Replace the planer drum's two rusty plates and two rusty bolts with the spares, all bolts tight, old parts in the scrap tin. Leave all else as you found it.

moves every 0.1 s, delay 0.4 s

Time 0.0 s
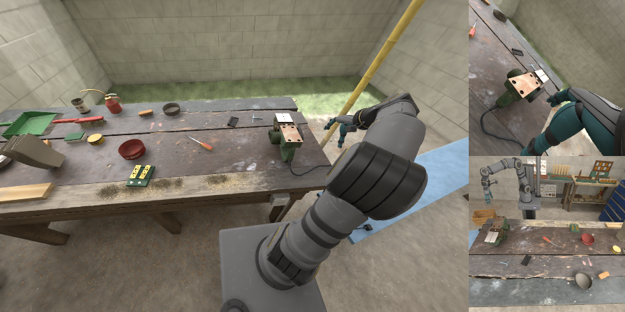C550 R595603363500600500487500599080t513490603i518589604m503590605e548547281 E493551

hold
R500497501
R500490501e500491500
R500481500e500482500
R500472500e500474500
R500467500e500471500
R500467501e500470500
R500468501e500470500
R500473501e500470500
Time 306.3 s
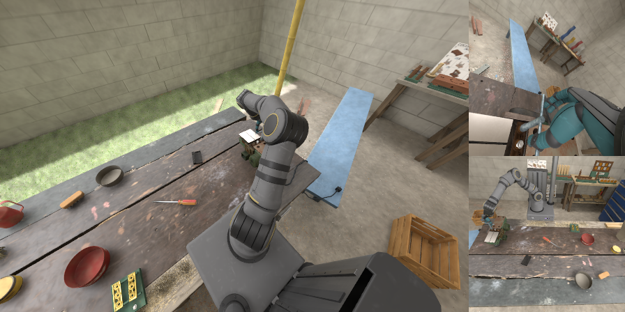C551 R537635402499600501598501518052t513507605i520572606m505572605e530564324 E462552

R500499503501418500500e581545475
R502495505503419501500
R503493506503419502500
R504493505503418502500
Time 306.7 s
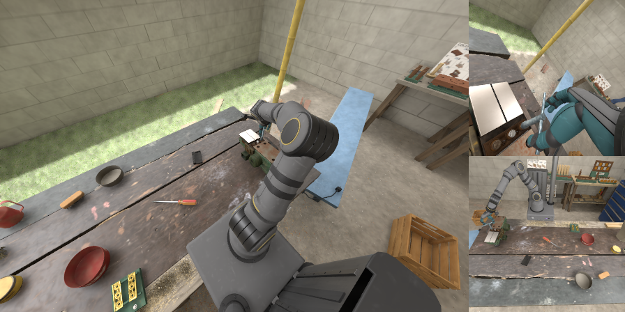C551 R536636401500600498547502588052t513507605i520572606m505572605e537556309 E462552

R502497503502416503500
R500500502501415503500
R498502500500425503500e482550557
R497502500500448503500
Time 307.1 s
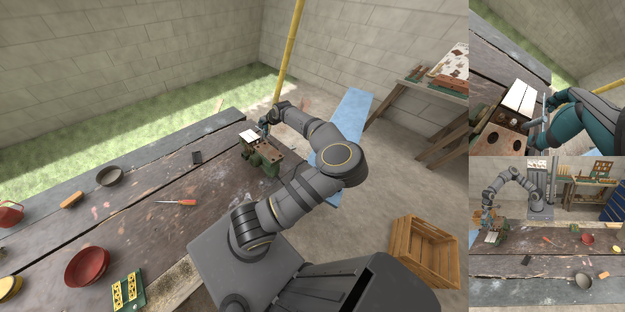C551 R536636402502600498465503594052t513507605i520572606m505572605e560571304 E462552

hold
R498502499499488501500
R499501499
hold
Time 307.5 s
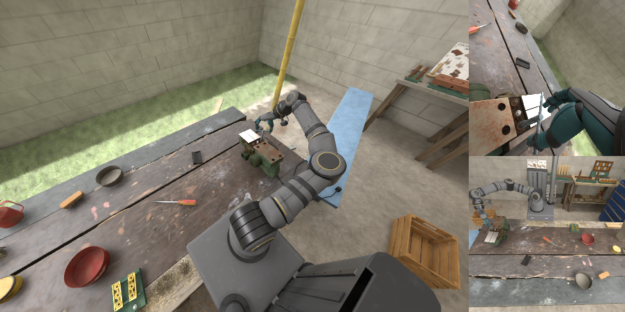C551 R536635403502600501407501538052t513507605i520572606m505572605e565594316 E462552

hold
hold
R500499500500525500500
R501498500500550500500
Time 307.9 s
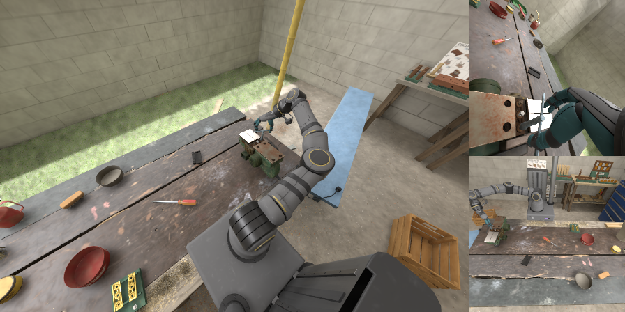C551 R536635403500600501402500522052t513507605i520572606m505572605e562598322 E462552

R502495498500571500500e522459442
R501493497500580501500e505438444
R499492497501583502500e479418455
R498493496501584502500e447404471
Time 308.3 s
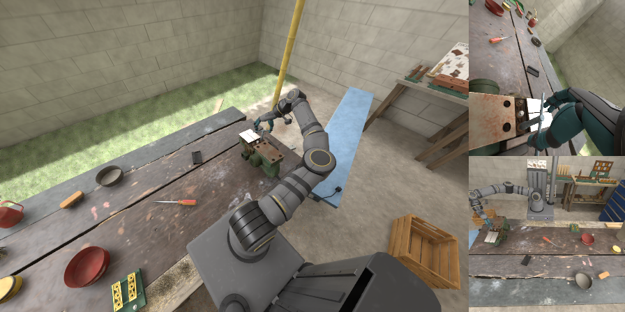C551 R536635403501600500405501531052t513507605i520572606m505572605e562597321 E462552

R497494496502585501500e419406489
R499495496502585501500e408424505
R500493498503585500500e417451518
R501492499504586499500e437478528
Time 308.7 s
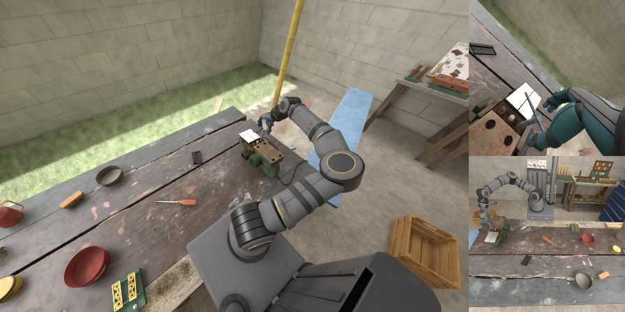C551 R537633403502600498457502590052t513507605i520572606m505572605e566582306 E462552

R500492500504586498500e458501539
R499494500503587497500e471518550
R498496500501586497500e477532558
R496498500500586498500e479543562
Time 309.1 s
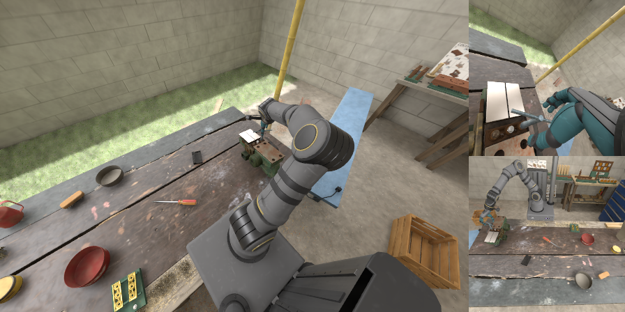C551 R536633401499600497542504591052t513507605i520572606m505572605e543557305 E462552

R495501499499586498500e478554563
R494505499498582499500
R495511498498561499500
R496515498498532499500
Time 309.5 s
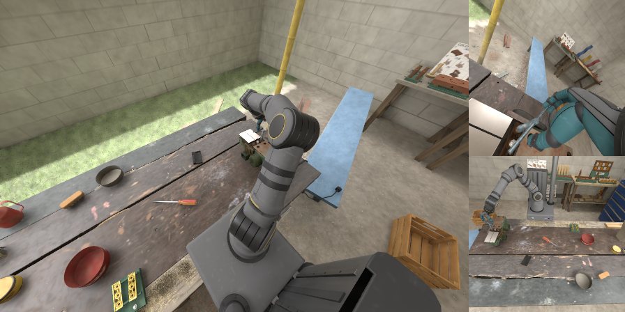C551 R537631401498600501597502524052t513507605i520572606m505572605e532559317 E462552

R498513498498491499500
R500508498499457499500e512469475
R502502499500433499500e518452457
R502500499500421499500
